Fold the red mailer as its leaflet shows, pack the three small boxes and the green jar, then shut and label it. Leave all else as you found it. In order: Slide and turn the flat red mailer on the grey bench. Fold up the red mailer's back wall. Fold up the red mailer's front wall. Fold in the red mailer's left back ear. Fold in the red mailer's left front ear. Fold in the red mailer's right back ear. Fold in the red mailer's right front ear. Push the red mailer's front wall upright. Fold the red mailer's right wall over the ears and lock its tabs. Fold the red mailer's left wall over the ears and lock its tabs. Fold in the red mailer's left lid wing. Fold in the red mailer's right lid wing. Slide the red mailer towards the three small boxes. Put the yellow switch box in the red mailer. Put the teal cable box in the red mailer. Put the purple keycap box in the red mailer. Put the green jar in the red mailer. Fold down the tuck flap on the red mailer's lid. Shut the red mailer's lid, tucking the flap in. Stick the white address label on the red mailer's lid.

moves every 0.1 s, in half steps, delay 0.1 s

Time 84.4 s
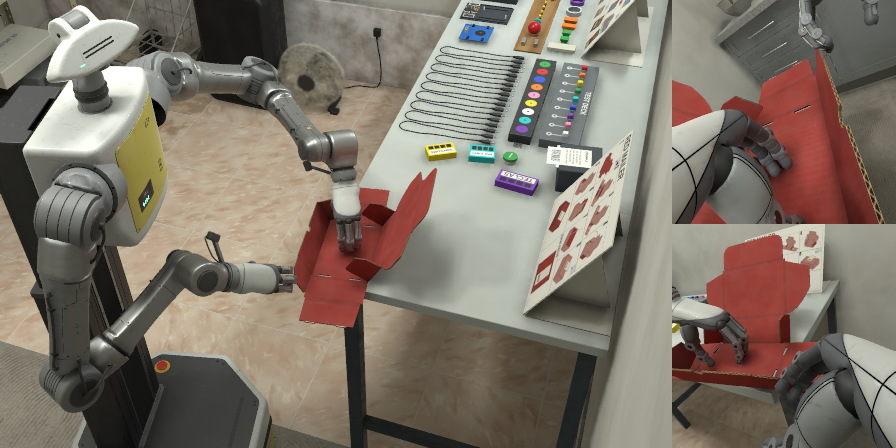C541 R449835593516569570598500478046t513519634i525582635m506582635r489583631e349830515 L490845631501600500487501599050t513482634i525417635m507416635r489416631e435785724

R504500500501500498500
R524502499508500497500e517500490
R546504499516500498500e531502487
R553508502520500498500e532504491
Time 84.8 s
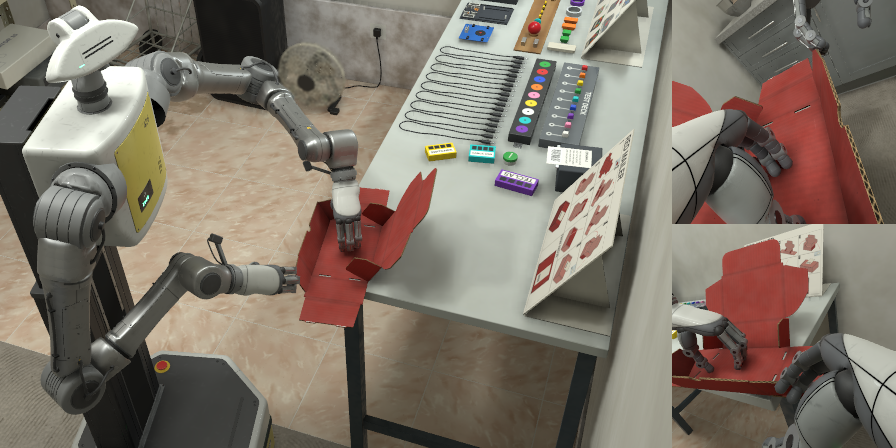C541 R454834592518565574597499477044t513519634i525582635m507577634r489583631e352830514 L490845631501600500487501599050t513483634i525417635m507416635r489416631e435785724

R553514509522500498500m500506502e528504496 Lt500499500
R549520518525498497500m499504502
R544514520528498496500
R535504514526498495500 Li500500501
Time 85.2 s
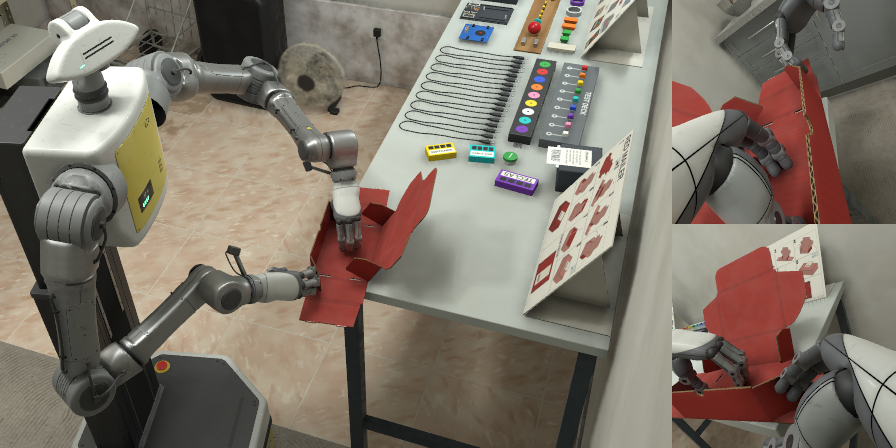C541 R465836595520550584597499477046t513519634i525581635m506583636r489583631e356831514 L491845632501600499487501599050t513482634i525417635m507416635r489416631e435785724

R527502520521500496500 Lt500499501
R519502534516500498500i500503501m500499500
R514502549509500499500i500504501
R515502564504500500500 Lt500498500
